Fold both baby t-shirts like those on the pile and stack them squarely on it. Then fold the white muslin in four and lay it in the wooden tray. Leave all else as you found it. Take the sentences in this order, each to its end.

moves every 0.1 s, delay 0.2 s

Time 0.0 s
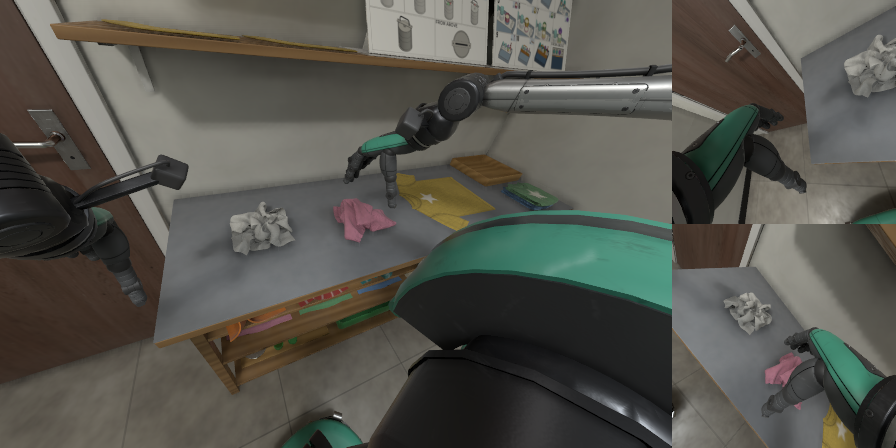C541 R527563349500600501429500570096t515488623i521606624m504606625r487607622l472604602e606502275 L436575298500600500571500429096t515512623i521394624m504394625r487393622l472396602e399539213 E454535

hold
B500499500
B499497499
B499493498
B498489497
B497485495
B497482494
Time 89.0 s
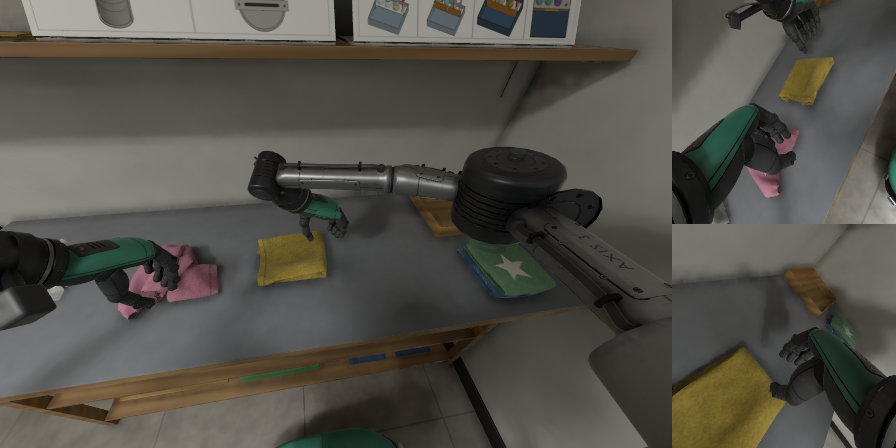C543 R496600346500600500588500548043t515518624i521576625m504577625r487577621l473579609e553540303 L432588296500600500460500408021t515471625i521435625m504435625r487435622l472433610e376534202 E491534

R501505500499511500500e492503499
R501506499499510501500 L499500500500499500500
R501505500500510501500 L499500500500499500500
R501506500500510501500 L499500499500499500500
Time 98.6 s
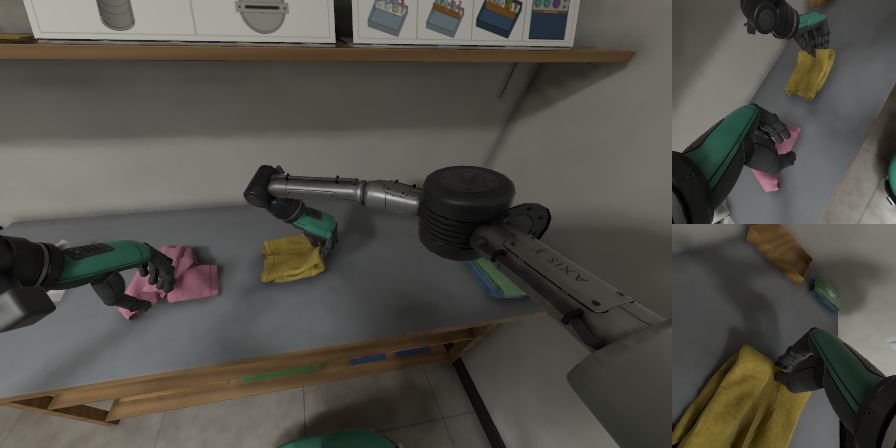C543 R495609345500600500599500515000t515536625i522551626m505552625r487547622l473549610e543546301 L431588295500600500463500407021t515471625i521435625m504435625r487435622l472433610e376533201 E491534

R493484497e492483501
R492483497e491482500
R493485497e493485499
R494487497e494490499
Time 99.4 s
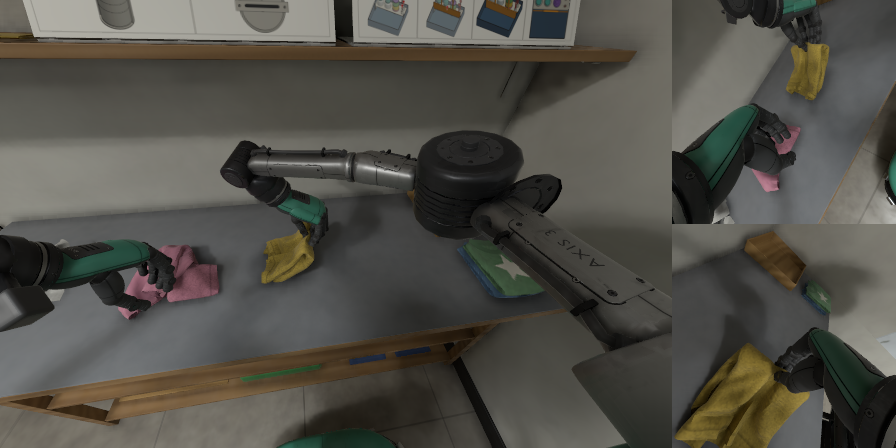C543 R490597342500600500599500515000t515536625i522551626m505552625r487547622l473549610e538536300 L431588295500600500463500407021t515471625i521435625m504435625r487435622l472433610e376533201 E491534

hold
hold
R498497498
R496493497
R493489496
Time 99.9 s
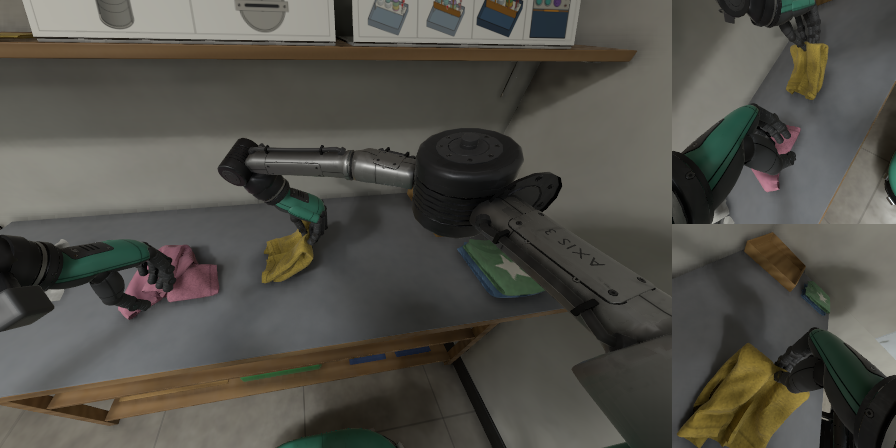C543 R489597342500600500599500515000t515536625i522551626m505552625r487547622l473549610e538536300 L431588295500600500463500407021t515471625i521435625m504435625r487435622l472433610e376533201 E491534

R491487496
R489484494e490488496
R488481493e488484495
R489480493e488483495
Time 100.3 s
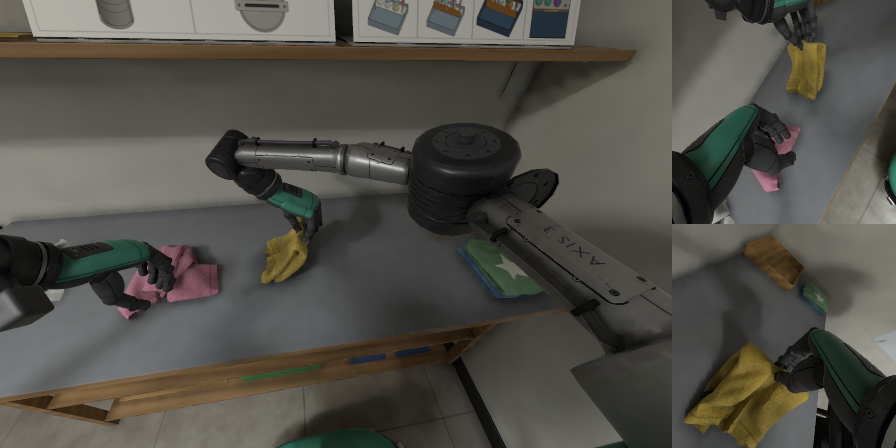C543 R485591340500600500599500515000t515536625i522551626m505552625r487547622l473549610e535533299 L430588295500600500463500407021t515471625i521435625m504435625r487435622l472433610e376533201 E491534

R492481493e491484496
R495482493e497483496
R498483493500500500500e499484497
R500484493500499500500e500485498
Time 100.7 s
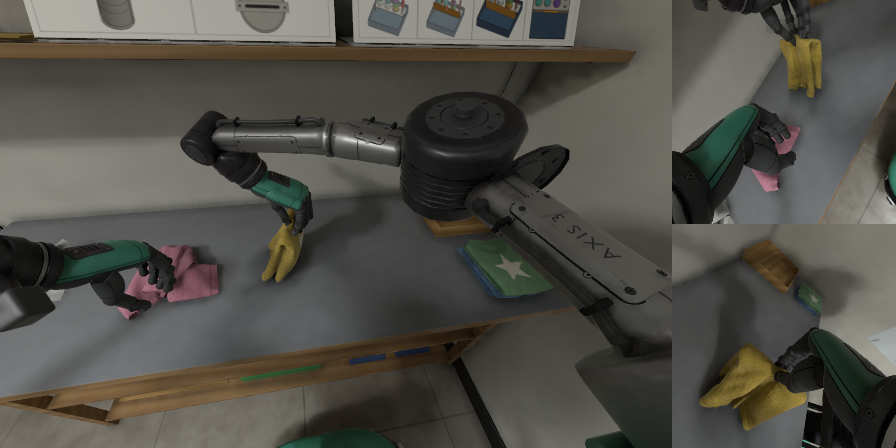C543 R481583337500600500599500515000t515536625i522551626m505552625r487547622l473549610e531525297 L431588295500600499463500407021t515471625i521435625m504435625r487435622l472433610e377533201 E491534

R501484492e504485498
R503484492500498500500e505485499
R503484492500496499500e507485498
R503484492500495500500e508485498
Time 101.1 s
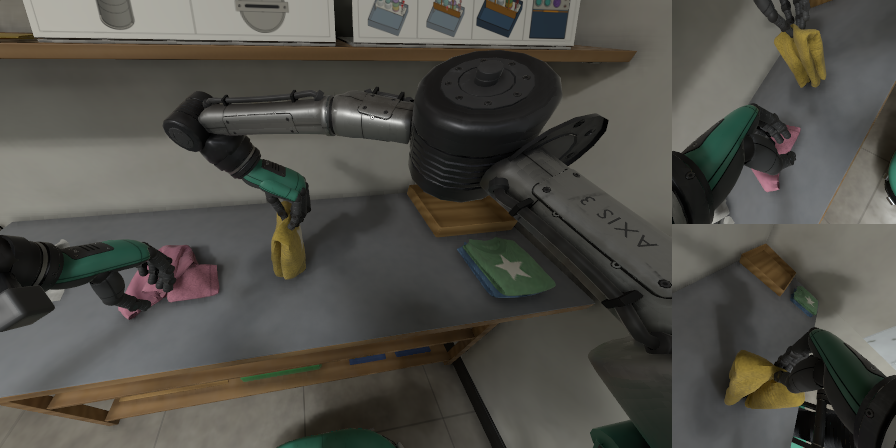C543 R482576334500600500599500517000t515536625i522551626m505552625r487547622l473549610e533519296 L431588295500600499463500407021t515471625i521435625m504435625r487435622l472433610e377533201 E491534

R503486492499495500500
R503487493499495500500
R503489494500495500500
R504491495500495500500e509489498
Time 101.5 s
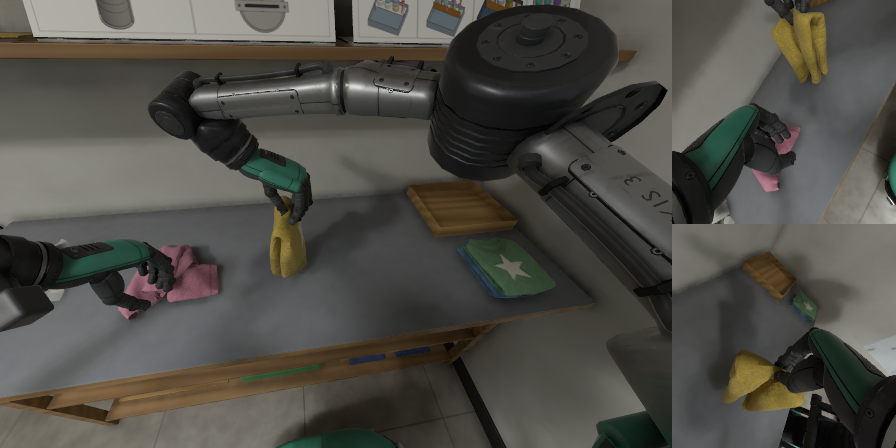C543 R483570331500600500597500524000t515536625i522551626m505552625r487547622l473549610e536514296 L431588295500600500463500407021t515471625i521435625m504435625r487435622l472433610e376533201 E491534

R505492496500494500500e508488498
R509492497500493500500e514489499
R514493498500492500500e518491501
R519495499499491500500t505539480e524491501
